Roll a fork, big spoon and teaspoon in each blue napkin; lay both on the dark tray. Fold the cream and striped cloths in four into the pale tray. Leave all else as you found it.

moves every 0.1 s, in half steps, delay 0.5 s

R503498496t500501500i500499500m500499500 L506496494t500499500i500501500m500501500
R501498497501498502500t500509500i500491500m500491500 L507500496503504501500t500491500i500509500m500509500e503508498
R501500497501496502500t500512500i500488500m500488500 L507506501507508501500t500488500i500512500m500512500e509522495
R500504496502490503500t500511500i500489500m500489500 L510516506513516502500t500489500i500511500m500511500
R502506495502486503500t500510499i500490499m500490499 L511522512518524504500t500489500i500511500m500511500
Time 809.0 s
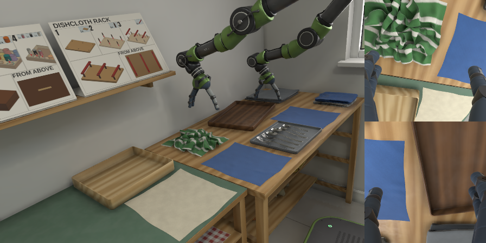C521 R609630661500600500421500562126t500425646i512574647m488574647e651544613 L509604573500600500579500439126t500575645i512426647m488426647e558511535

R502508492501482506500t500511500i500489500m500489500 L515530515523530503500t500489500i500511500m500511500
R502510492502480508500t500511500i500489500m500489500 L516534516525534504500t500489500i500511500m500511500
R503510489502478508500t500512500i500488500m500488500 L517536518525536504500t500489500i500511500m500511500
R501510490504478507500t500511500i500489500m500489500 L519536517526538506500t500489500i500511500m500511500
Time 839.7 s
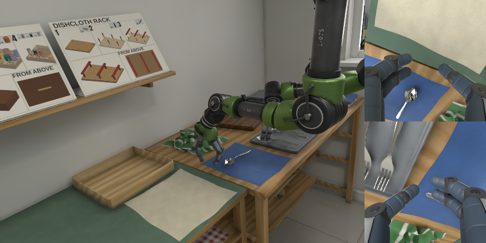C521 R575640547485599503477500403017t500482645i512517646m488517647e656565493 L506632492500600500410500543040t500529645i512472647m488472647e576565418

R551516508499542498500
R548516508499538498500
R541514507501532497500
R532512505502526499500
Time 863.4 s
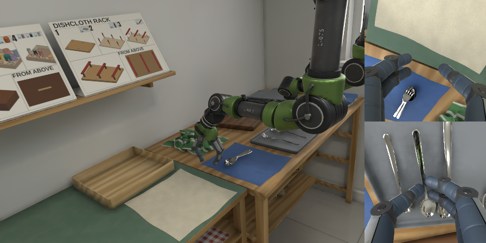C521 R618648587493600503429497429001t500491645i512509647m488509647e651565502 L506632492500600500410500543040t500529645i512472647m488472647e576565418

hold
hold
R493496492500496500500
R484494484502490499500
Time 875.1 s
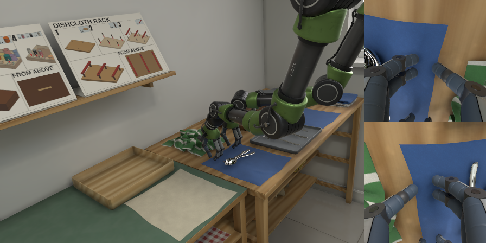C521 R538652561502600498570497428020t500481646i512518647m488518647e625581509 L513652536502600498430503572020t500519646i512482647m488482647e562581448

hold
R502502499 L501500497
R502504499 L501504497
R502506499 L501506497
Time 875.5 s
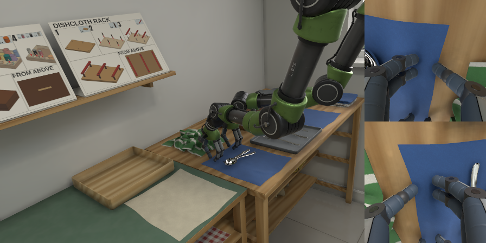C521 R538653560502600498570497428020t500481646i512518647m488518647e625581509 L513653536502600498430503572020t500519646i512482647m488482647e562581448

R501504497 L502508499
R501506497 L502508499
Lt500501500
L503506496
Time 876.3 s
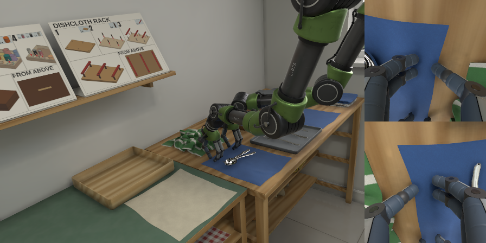C521 R538654560502600498570497428020t500481645i512518647m488518647e625581509 L513653536501600499430502572019t500518645i512482647m488482647e562581448

hold
R503504498
Rt500498501
Rt500504501i500496501m500495500 Lt500497501i500505500m500505500
R506504494t500504500i500496500 L504504495t500496501
R508504493t500505500i500495500m500495500 L507504492t500496500i500505500m500505500
R510506490t500505500i500495500m500494500 L510506490t500495500i500505500m500505500
R510504490t500504500i500495500m500495500 L510506490t500495500i500505500m500505500
R510504490t500504500i500495500m500494500 L510504490i500505500m500505500
Rt500504501i500495500m500494500 Lt500496500i500506500m500505500
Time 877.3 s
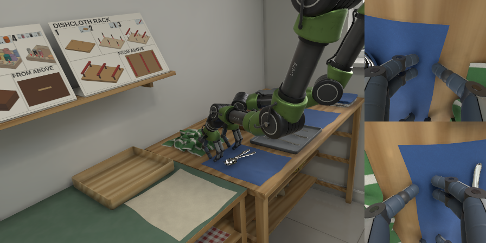C521 R538654561501600498570498428018t500482645i512517646m488517647e625581510 L513653536501600499430502572019t500518645i512483647m488483647e562581448

R506504494t500504501i500495500m500494500 L507504492t500496500i500506500m500505500
Rt500505500i500495500m500494499 Lt500496501i500506500m500506500
R507506496t500501500i500494500m500493499 L504506495t500495500i500506499m500506499
Ri500493499m500493499 Lt500500499i500506499m500507499
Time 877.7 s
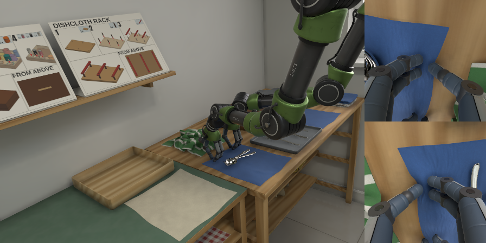C521 R539654560501600498570498428005t500489645i512511647m488511647e626582509 L514653536501600499430502572006t500512645i512489647m488489647e562582447

Rt500507498i500495498m500494498 Lt500492496i500506497m500507497
Rt500514494i500491495m500490495 Lt500486493i500510495m500511494
R503506498t500520490i500487493m500486492 L501506497t500481491i500512494m500514493
Rt500520490i500486493m500485492 L501504497
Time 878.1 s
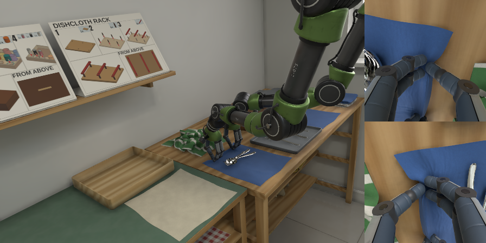C521 R539653559501600498570498428000t500491646i512507647m488507648e627582508 L515653535501600499430502572000t500509646i512494647m488493647e563582446

hold
hold
hold
R506502499503500501500 L503502496
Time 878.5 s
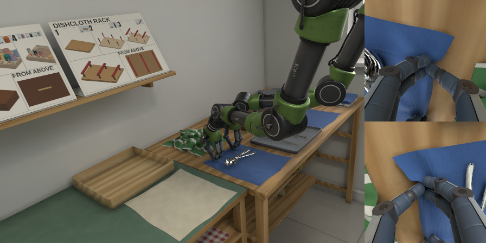C521 R540653559501600498570498428000t500491647i512505647m488505648e627582508 L515653535502600499430502572000t500508645i512499646m488495647e563582446

R506498499 L504498495501500502500
R508492498504500503500 L505492493502500503500
R509486495505502504500 L507486492506500506500
R510480494507502505500 L507480492506502506500
R511476491508502507500 L509476491507502508500t500484492
R513476490509500509500 L509476488508500510500
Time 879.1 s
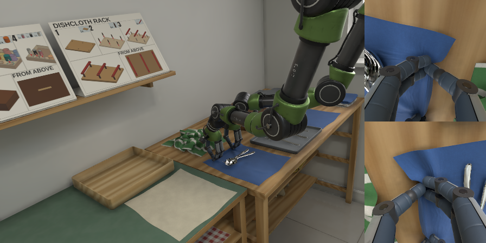C521 R539653559501600498570498428000t500492646i512505647m488505647e627582508 L515653535502600499430502572000t500507645i512500646m488495647e563582446

R513478490510500510500 L511476487510500510500
R512480489512500509500 L509478488510500510500
R512480489511500508500 L511480487509500509500
R512484489508500507500 L509484488508500507500
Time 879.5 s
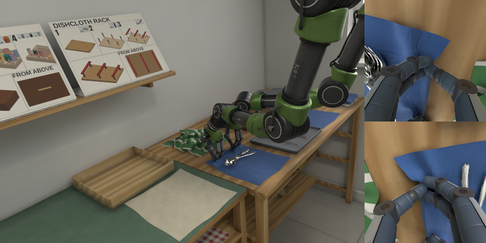C521 R540652558499600500569501428000t500494645i512505647m488501646e629583507 L516652534500600501430499572000t500506645i512501646m488495647e564583443

R510488492506500506500 L508488489506500506500
R506494494505500504500 L505494493505500504500
R503496498 L503496496
hold
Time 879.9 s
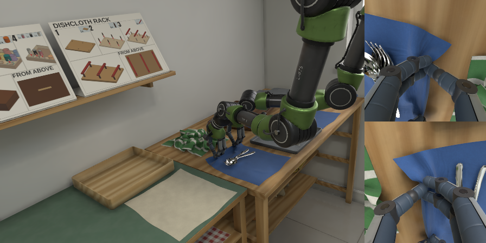C521 R542648557494600506569508428000t500495645i512505647m488501646e635585504 L517648533494600505431492572000t500506645i512501646m488495647e567585438

hold
hold
R505498497504500503500 L503498496502500503500
R506496494505500504500 L505496493506500506500
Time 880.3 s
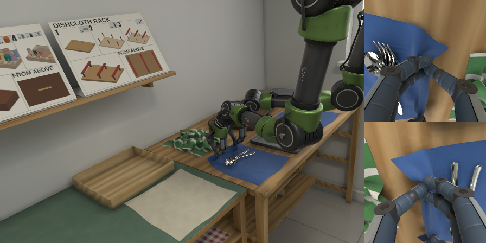C521 R543646556491599510569513429000t500495645i512505647m488501646e639586501 L518646531491599509431487572000t500506645i512501646m488495647e569586434

R509492488509500509500 L510494490510500510500
R510490485513500511500 L513490486514498513500
R514490483516500516500 L515488485516498516500
R514490483519500517500t500516492 L516490484517500518500
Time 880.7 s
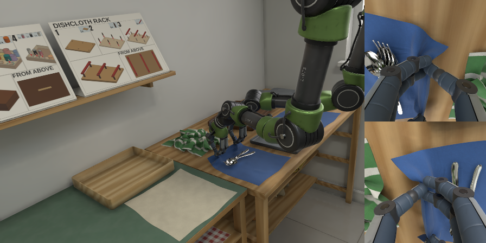C521 R543646556490599510569514429000t500495645i512505647m488501646e639586501 L518646532491599510431486571000t500506645i512501646m488495647e569586434

R515492482519500517500 L517492486519500517500
R514494481519498517500 L518496483519500517500
R517496481520498519500 L518498483520500519500
R517498481520500519500 L517498481520500519500
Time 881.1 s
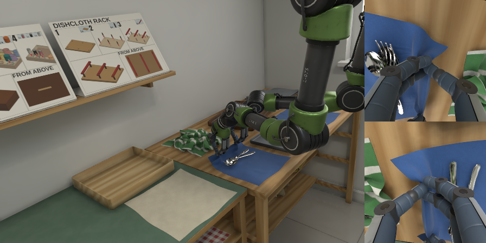C521 R544645554486598515568521430000t500495645i512505647m488501646e642587499 L519645530485598515432479570000t500506645i512501646m488495647e571587430

R517498481520500519500 L517498481520500519500
R517498481520500519500 L517498481520500519500
R518500483520500519500 L517500481520500519500
R518502483520500519500 L517500481520500519500
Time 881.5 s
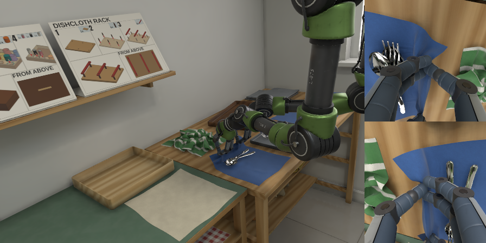C521 R546644552476594525566534433000t500495645i512506648m488501646e650588496 L522644528476594524435466567000t500506645i512501646m488495647e575588423

R518502483520500519500 L519504480520500519500
R519504480520500519500 L519504480520500519500
R519504480520500519500 L519506480520500519500
R519508480520500519500 L517506481520500519500
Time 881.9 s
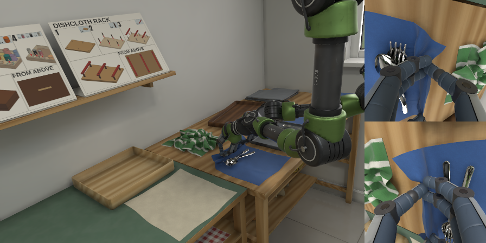C521 R548643549467588535561548437000t500495645i512506648m488501646e658588493 L524643526466588534439452563000t500506645i512501646m488495647e577588415

R517508481520500519500 L517506481520500519500
R517508481520500519500 L517508481520500519500
R517508481520500519500 L519508480520502519500
R517506481520500519500 L519508480520502519500
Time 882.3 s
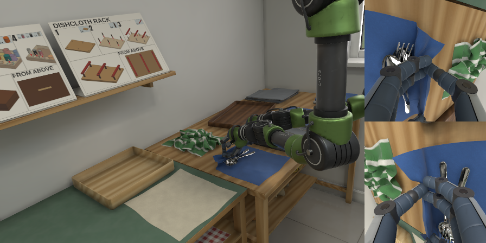C521 R551644547458580544556560443000t500495645i512506648m488501646e664587491 L527644523457580543444439557000t500506645i512501646m488495647e579588409

R517508481520500519500 L517508481519500517500
R517508481517500518500 L516508484518500515500
R515508485515498515500 L516508487515500515500
R512506489511498512500 L512506489511500512500
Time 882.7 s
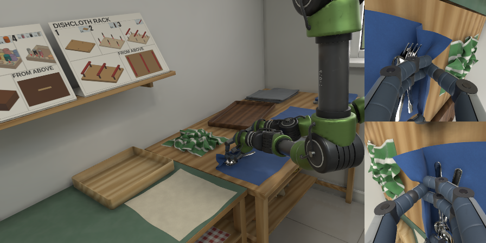C521 R554645544451570552549571450000t500495645i512506648m488501646e668587491 L529645520449570551451428550000t500506645i512501646m488495647e579587404

hold
hold
hold
hold
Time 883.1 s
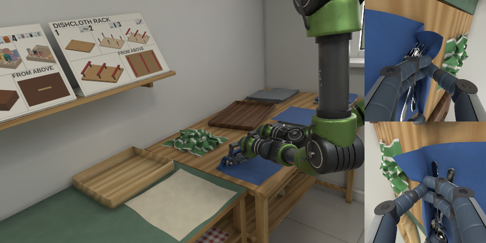C521 R556646541444559558541581457000t500495645i512506648m488501646e670587492 L532646518443559557459419542000t500506645i512501646m488495647e578587403

hold
R503500496 L503500496503500501500
R503500494503502501500 L504500495
R507500492504502503500 L509502491504502503500
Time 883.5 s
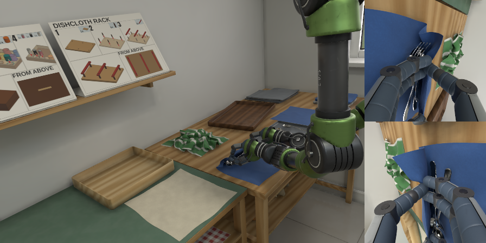C521 R557647541441555560538584461000t500495645i512506648m488501646e670587492 L533647517441555560462416539000t500506645i512501646m488495647e578587403

R509500488505502504500 L509502488504502503500
R511502487505500504500 L511502487505502504500
R513502486505500504500 L513502486505500504500
R513504486505500504500 L513504486505500504500
R513504486505500504500 L513504486506500503500
R511506487505500504500 L513506486
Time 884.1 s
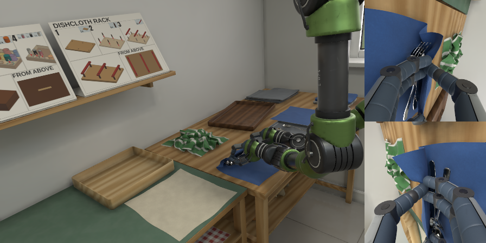C521 R557647540442554561538584461000t500495645i512506648m488501646e670587492 L533647517441554560463416538000t500506645i512501646m488495647e578587403

R511506487 L513506486504500503500
R512506489504500503500 L511506487502500503500
R512506489 L512506489502500503500
R510506490502500503500 L509506491502500503500
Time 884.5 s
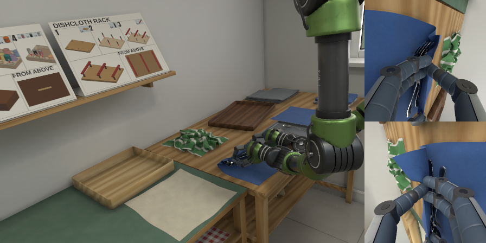C521 R559647538440551562536586463000t500495645i512506648m488501646e671587493 L535647515440551562465414537000t500506645i512501646m488495647e577587402

R507504492 L508504493
R504502495501500502500 L504502495
hold
R502500499
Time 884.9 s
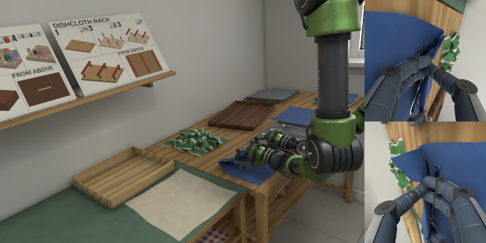C521 R561648536439548563534587465000t500495645i512506648m488501646e671587493 L537648513439549563466413535000t500506645i512501646m488495647e577587401

hold
hold
hold
R502498499t500513493i500488493m500492495 L501498497t500487493i500507496m500513494
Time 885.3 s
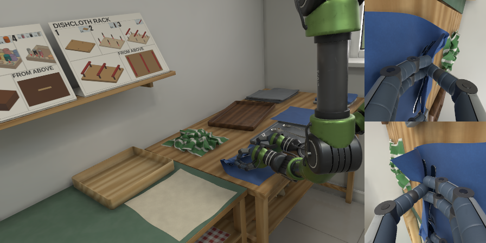C521 R562649535439547563533588466000t500495645i512506648m488501646e671587494 L538649512439547564467412534000t500506645i512501646m488495647e576587401

R503496496t500503497i500497496m500501498 L503496496t500496497i500498499m500503497
R503494496t500492500i500507499m500511501 L503494496t500507500i500487501m500493499
R503492496t500487501i500510499m500514501 L503492498t500511501i500484501m500489500
R504492495t500487502i500511501m500513502 L505492497t500512501i500487501m500489500
R504492495t500493501i500506501m500507501 L504494495t500506501m500494501
L504496495m500498500
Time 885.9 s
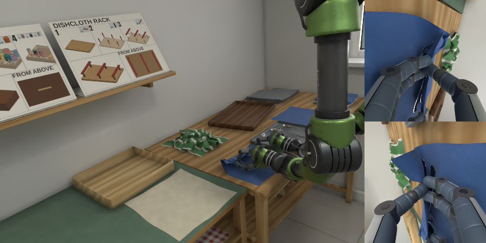C521 R562649535439547564533588466000t500496645i512506647m488501646e671587494 L538649511439547563467412534000t500506645i512500646m488495647e576587401

hold
hold
hold
hold
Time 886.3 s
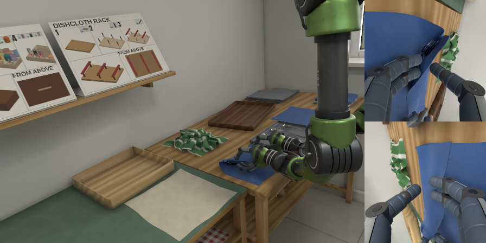C521 R563648534439547564533588466014t500484645i512515646m488515647e672587494 L539648511439547563467412534014t500517645i512486646m488485646e576587400

hold
hold
hold
hold
hold
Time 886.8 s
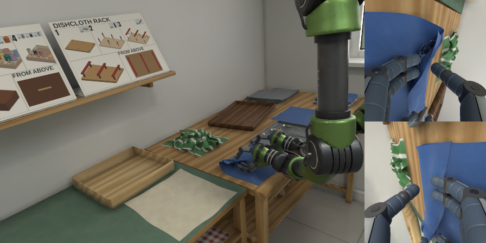C521 R563648534439547564533588466016t500483646i512516647m488516647e672586494 L539648511439547563467412534016t500517646i512484646m488484646e576586400

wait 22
R503498498 L501498497t500501500i500499500m500499500
R510496492496500497500t500498500i500502500m500502500 L507494492498500497500t500502500i500498500m500498500
R519490485494500494500 L514488481494500494500
R529486477489500488500 L523484471490500490500
R536480471485500485500 L529478466485500485500
R537478468479500479500 L531476465480500481500
R534476470476500477500 L529476466476498477500
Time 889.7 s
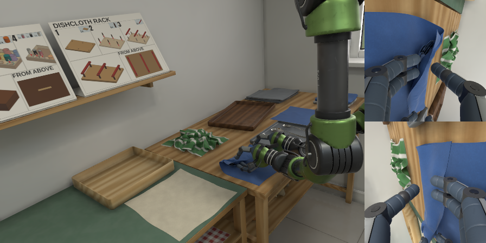C521 R563648534439547564533588466016t500483646i512516647m488516647e672586494 L539648511439547563467412534016t500517646i512484646m488484646e576586400

R528478473473500476500 L527476471475500475500
R524478477472500474500 L525478475474500473500
R520480478472500474500 L522480478472500474500
R518480479472500474500 L519482480471500473500
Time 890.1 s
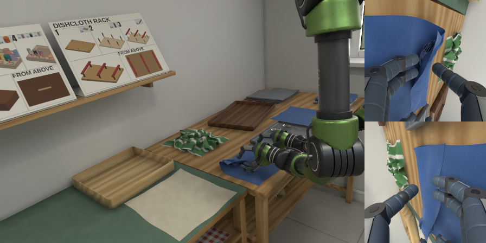C521 R567646531441553561537585462020t500481646i512518647m488517647e678585495 L542646507441553561463415538020t500519646i512482647m488482646e575585394

R516484480472500474500 L518486483471500473500
R515488482472500474500 L516488484473500472500
R514492483471500473500 L516490487474502473500
R513496486471500473500 L513494486474500473500
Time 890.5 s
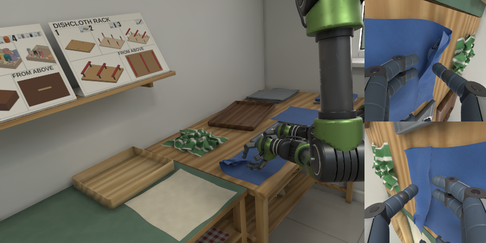C521 R572643527450568553547573451020t500481646i512518647m488518647e686583497 L546643502449568553452427548020t500519646i512482647m488482646e573583386

R513496486471500473500 L513496486472502474500
R511498487472500474500 L514498488472500474500
R511496487472500474500 L512498489472500474500
R509498488472500474500 L512498489471500473500
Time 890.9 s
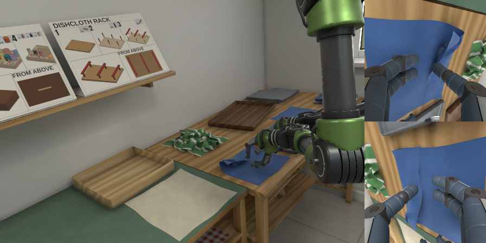C521 R575641523461582541557557441020t500481646i512518647m488518647e689582496 L549641499460582541442443559020t500519646i512482647m488482646e573582383

R510498490473498472500 L510498490471500473500
R510498490474498473500 L509498491473500472500
R509498491474498473500 L508498493475502475500
R507498492476500477500 L508498493476502477500
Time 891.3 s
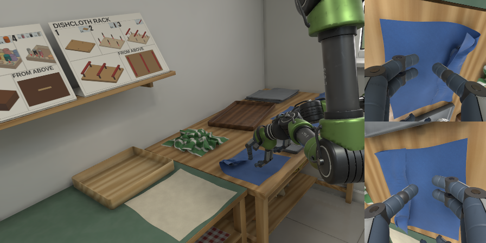C521 R577640521474592528564538433020t500481646i512518647m488518647e688582494 L552640496473592528435461566020t500519646i512482647m488482646e576582384

R503498494478500480500 L506498494479502479500
R504498495482500485500 L504498495484500484500
L503498498490500490500
hold
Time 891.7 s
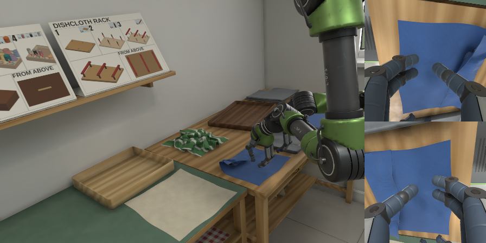C521 R579640519488598513568518429020t500481646i512518647m488518647e683584491 L554640494487598513431482570020t500519646i512482647m488482646e579584389

hold
hold
hold
R502504499 L500504496
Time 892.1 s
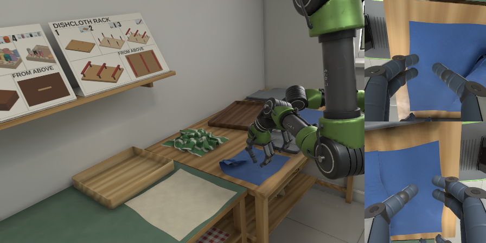C521 R580640518499600501570501428020t500481646i512518647m488518647e677585490 L555640493500600501431499572020t500519646i512482647m488482646e580585395

R504510500 L500510491
R509518500 L498518488
R513522499499500498500 L499522487
R513526499 L499526487498500501500
R512530500 L500530488
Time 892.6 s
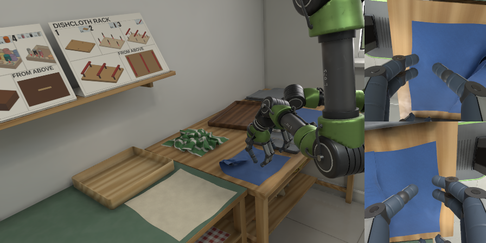C521 R580640517501600498570498428020t500481646i512518647m488518647e676585490 L555640493502600499430502572020t500519646i512482647m488482646e580586396

R511534499 L501532490
R508534498 L503534494
R505532497 L503534494
R503530496 L503530496
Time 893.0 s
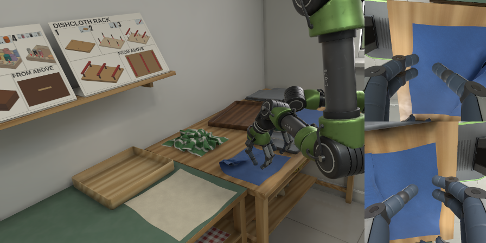C521 R581642517502600498570498428020t500481646i512518647m488518647e677585490 L555642492502600499431502572020t500519646i512482647m488482646e580585395

R501526497 L501526497
R502520499 L502520499
R502512499
R502506499 L502506499
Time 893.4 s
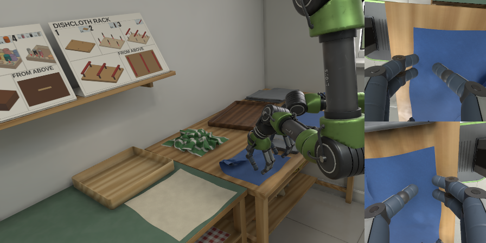C521 R583648517502600498569497428020t500481646i512518647m488518647e678585489 L555647490502600498430503572020t500519646i512482647m488482646e581585394

hold
hold
hold
hold
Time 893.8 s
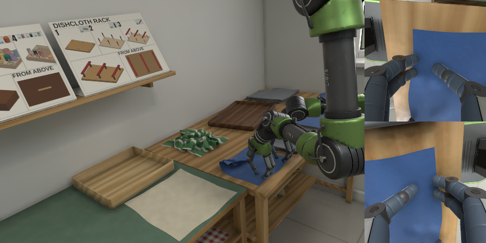C521 R583652517502600498570497428020t500481646i512518647m488518647e678585489 L555652490501600498430503572020t500519646i512482647m488482646e580585394

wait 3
R502502499 L501502497
R502504499 L501504497
R502506499 L501506497
L500506500
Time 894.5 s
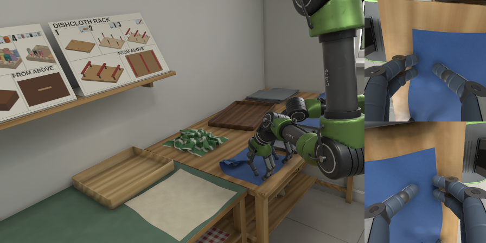C521 R583653517502600498570497428020t500481646i512518647m488518647e678585489 L555653490501600498430503572020t500519646i512482647m488482646e580585394

R500506500 L502506499
L502506499
hold
hold
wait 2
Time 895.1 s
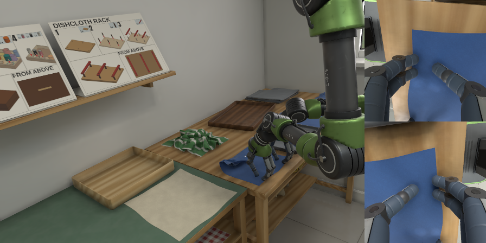C521 R583654517502600498570497428020t500481645i512518647m488518647e678585489 L555653490501600498430502572019t500519645i512482647m488482646e580585394

hold
Rt500498501 Lt500502500
Rm500501499 Lt500502501
Ri500499499
hold
Rt500504501i500495500m500496501 L500506500t500496500i500505500m500505500
R498504501m500497500 L498506501
R497504504t500505500m500496500 L497504502t500496500i500505500
R496504505t500505500i500495500m500495500 L495504503t500496500i500505500m500505500
R496504505t500505500i500495500 L496504505i500505500m500505500
R497504504t500505500i500495500m500496500 L496506505t500496501i500505500m500505500
R497504504t500505500i500494500m500495500 L496506505i500505500m500505500
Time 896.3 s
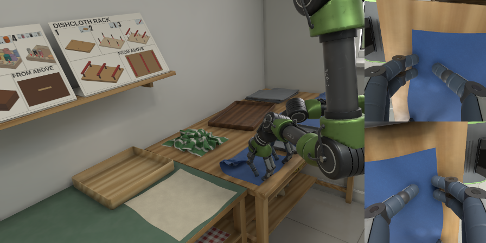C521 R583654517502600498570498428018t500482645i512517646m488518646e678585489 L555653490501600498430502572018t500518645i512483647m488483646e580585394

Rt500504500i500494500m500495500 L495504503t500496501i500505500m500505500
Rt500505500i500494500m500495500 Lt500495500i500505500m500506500
Rt500505500i500494499m500495500 Lt500495500i500506500m500502500
R498506501t500505500i500498499m500495500 Lt500494500i500506500m500501499
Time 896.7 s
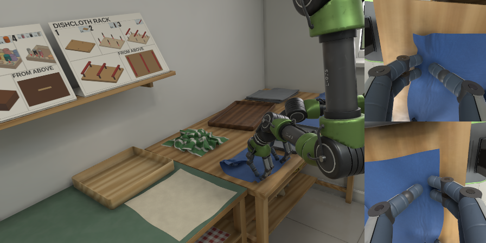C521 R582654518502600498569497428006t500489645i512511647m488513647e677585489 L554654491501600498430502572008t500513645i512489647m488488647e580585395

Rt500504500m500495500 Lt500494500
R500504500t500503499i500496499m500498499 Lt500496498i500504498m500505498
Rt500508496i500490497m500493497 Lt500490494i500509495m500511496
Rt500514492i500486494m500488494 L501504497t500485491i500514493m500515494
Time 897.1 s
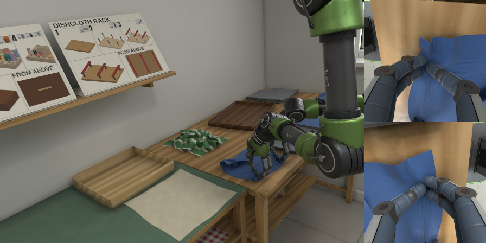C521 R582654518502600498569497428000t500493646i512507647m488508647e676585489 L554653491501600498431502572000t500510646i512494647m488491648e581586396

Rt500516491i500485493m500487493 Lt500484491i500514493m500515494
L500502500t500485492
hold
hold
